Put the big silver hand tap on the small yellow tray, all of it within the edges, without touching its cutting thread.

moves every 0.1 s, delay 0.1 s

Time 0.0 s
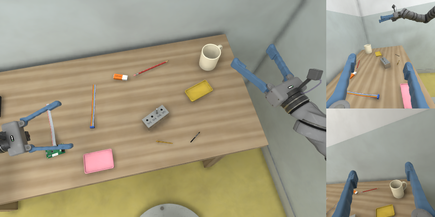C568 R567648353453507588588514546124e650665235 L425680308594507533530532410124e378676204

hold
L505500501
L514501503501501501493
L529502507505504507500
L544504510511508514480
L552505511518512522500
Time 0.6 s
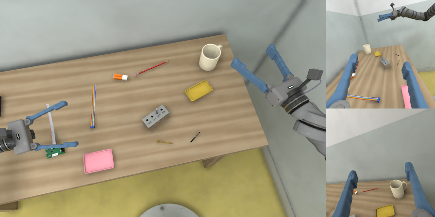C568 R567648353453507588588514546124e650665235 L433681310595512530524538411104e380676207

L554507510523516528483
L551507510526518532500
L548507510526519534480
L547508509527519535500
L546508509527519535481
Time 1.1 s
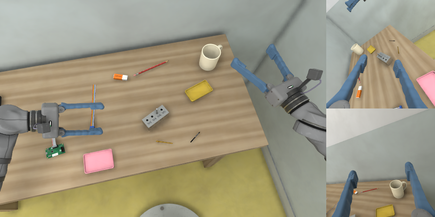C568 R567648353453507588588514546124e650665235 L456684315587546516477568431068e383669224

L544509509527519535500
L543509510527519534487
L541510511527519534500
L540511511527519534496
L537511511528519535500
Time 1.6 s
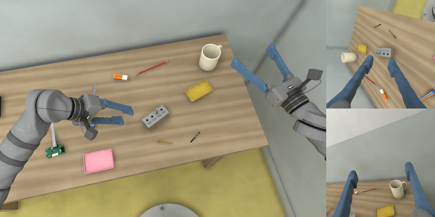C568 R567648353453507588588514546124e650665235 L474688319560578520427563473036e389659240

L535512511528519535500e525477536
L532514512528519535500
L531516513528519535500e529467535
L528520514526518532500e529458534
L526525515522516527500e531459532
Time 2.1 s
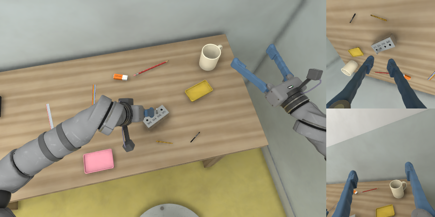C568 R567648353453507588588514546124e650665235 L489695324525587543403520516036e400646256

L519527514515511519500e527473524
L512524511
L505516507503502504500
L502509503
hold
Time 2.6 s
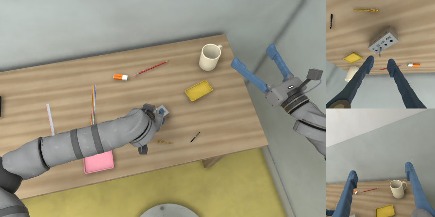C568 R567648353453507588588514546124e650665235 L494704329514584552404500527036e408640262

hold
hold
L500501500
L501505502
L503511504500500500487e505502502
L504520508e508506503
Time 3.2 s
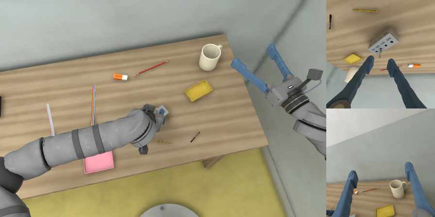C568 R567648353453507588588514546124e650665235 L494705329514584552404500527036e409641262

L505525510500500500486
L503526510
L503523508
L502517505
L501511504
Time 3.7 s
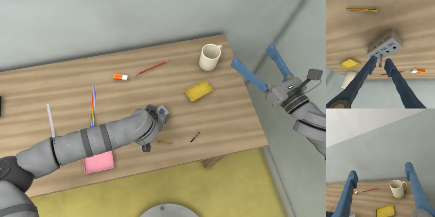C568 R567648353453507588588514546124e650665235 L496715333514584552404500527022e412646263

hold
hold
hold
L500500500500500500478
hold
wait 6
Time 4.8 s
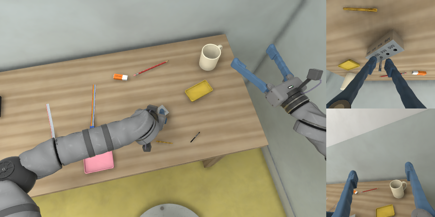C568 R567648353453507588588514546124e650665235 L496717334514584552404500527018e413646263

hold
hold
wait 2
L500496500
L500491500
L500481500
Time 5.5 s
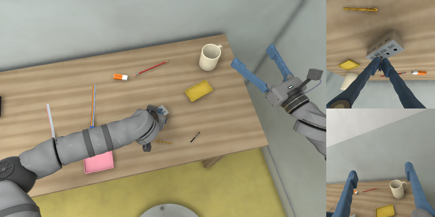C568 R567648353453507588588514546124e650665235 L496715334514584552404500527005e413646263

L501474500500499499500
L503471501497493494500
L505474503493485489500
L508481505489476482500
L511487507486469478500e510515502
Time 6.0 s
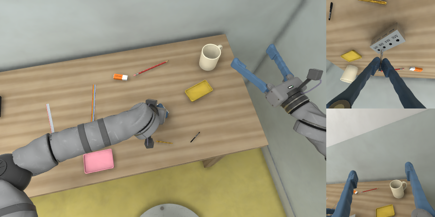C568 R567648353453507588588514546124e650665235 L497705334516586549401512512005e413642264

L515492509485465476500
L519495511486464475500
L522497514487463475500
L524499516487463476500
L527502518487463476500
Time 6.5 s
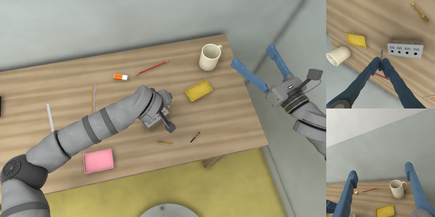C568 R567648353453507588588514546124e650665235 L505703340524588541421542456005e420651266

L529503519487464475500
L531505520487465474500
L532507521487465474500e530523500
L533509522486466473500e531523499
L533510522486467472500
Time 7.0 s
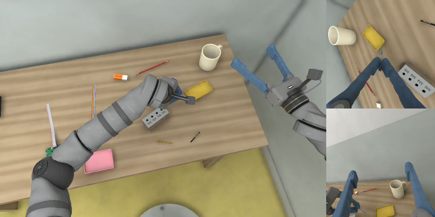C568 R567648353453507588588514546124e650665235 L518705348536585538473549417005e434660267

L532512522485468471500
L531514521484469471500
L530516519483471470500
L528517518482473470500
L524519516482476471500
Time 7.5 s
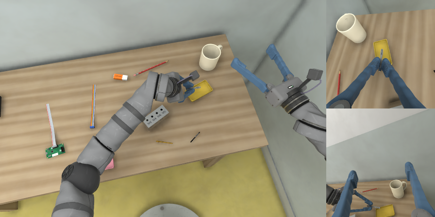C568 R567648353453507588588514546124e650665235 L531711357554575538531524408005e449671264

L521520514484480475500
L515521510489487483500
L510518507495493491500
L505512504499497496500
hold
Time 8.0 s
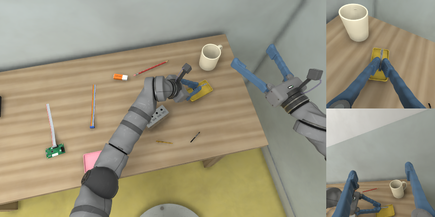C568 R567648353453507588588514546124e650665235 L538719361564566538551500414005e458674262

hold
hold
hold
L500504500
L500509500
L500515499
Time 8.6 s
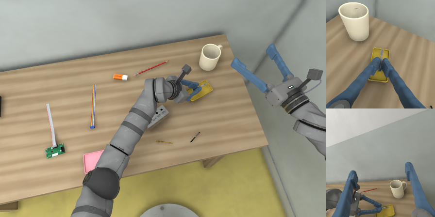C568 R567648353453507588588514546124e650665235 L538720361564566538551500414005e459675261

L500517499
L500515500
L500510500500500500510
L500506500500500500508
hold
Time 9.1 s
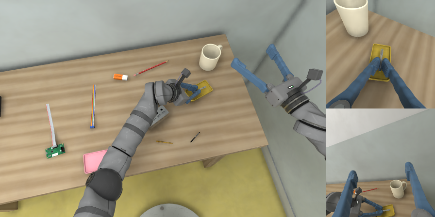C568 R567648353453507588588514546124e650665235 L538726361565566538551500414005e461676261

hold
hold
hold
hold
hold
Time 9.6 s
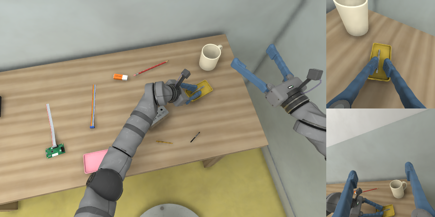C568 R567648353453507588588514546124e650665235 L538726361565566538551500414014e461676261

L500494500
L499487500500500500516
L496476498e490500501
L492468496500500500540e484501501
L489459494500500500540
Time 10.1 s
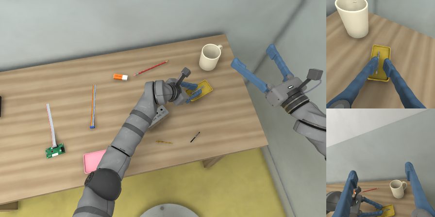C568 R567648353453507588588514546124e650665234 L537721361565566538551500414014e457676261

L487455493500500500540
L489458493500500500540
L491466494499500500526
L495480496
hold
